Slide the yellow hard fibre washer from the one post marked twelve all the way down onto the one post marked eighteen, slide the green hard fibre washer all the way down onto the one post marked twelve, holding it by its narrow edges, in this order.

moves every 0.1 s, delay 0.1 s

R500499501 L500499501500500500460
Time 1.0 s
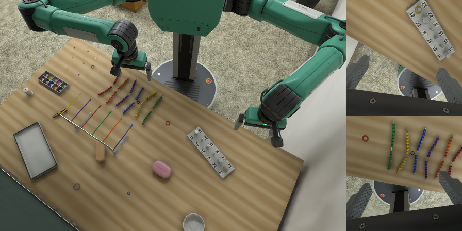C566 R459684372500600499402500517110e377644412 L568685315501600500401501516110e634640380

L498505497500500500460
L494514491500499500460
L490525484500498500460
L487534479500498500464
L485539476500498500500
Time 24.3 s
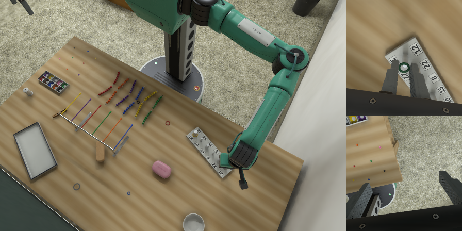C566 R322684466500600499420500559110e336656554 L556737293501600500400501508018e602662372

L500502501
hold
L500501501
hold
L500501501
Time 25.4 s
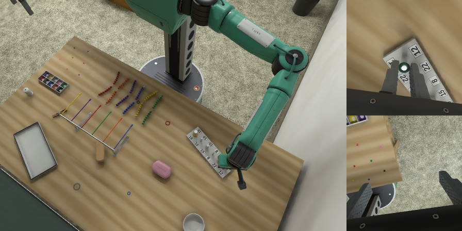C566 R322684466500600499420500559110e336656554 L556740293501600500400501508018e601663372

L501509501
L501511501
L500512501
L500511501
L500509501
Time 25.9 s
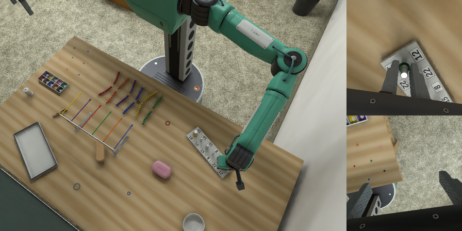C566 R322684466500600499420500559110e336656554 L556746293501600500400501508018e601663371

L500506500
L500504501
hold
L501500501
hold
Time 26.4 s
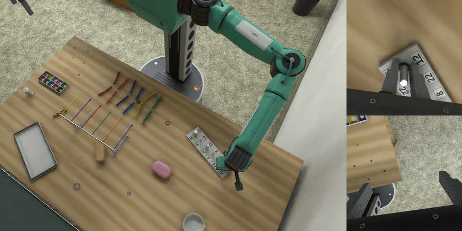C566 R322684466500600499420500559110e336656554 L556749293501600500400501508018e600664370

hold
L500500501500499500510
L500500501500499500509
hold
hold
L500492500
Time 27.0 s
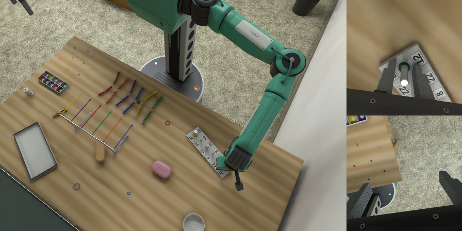C566 R322684466500600499420500559110e336656554 L556749293501600500400501507027e600664370

L501479500
L501463502
L500451504
L497447510500501500500
L494450520
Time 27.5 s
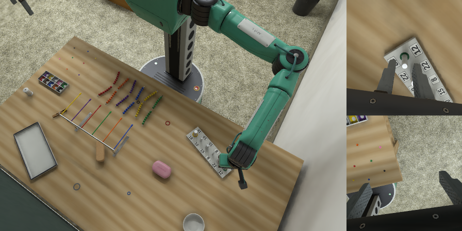C566 R322684466500600499420500559110e336656554 L555733294501600499400501508027e604662374

L493460524
L494471523
L496483517
L498493508
hold
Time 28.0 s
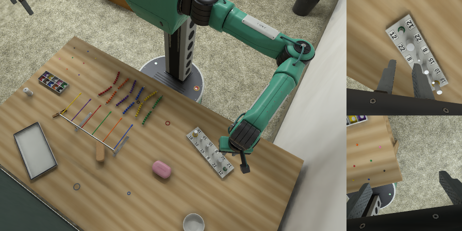C566 R322684466500600499420500559110e336656554 L553717303501600499400501508027e608662379

hold
hold
hold
hold
hold
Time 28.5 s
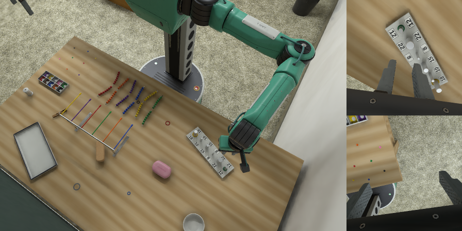C566 R322684466500600499420500559110e336656554 L553717304501600500400501508027e608662379

hold
hold
hold
hold
hold
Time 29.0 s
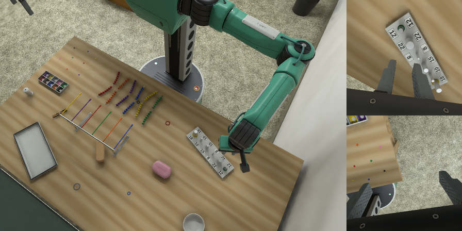C566 R322684466500600499420500559110e336656554 L553717304501600500400501508027e608662379

done
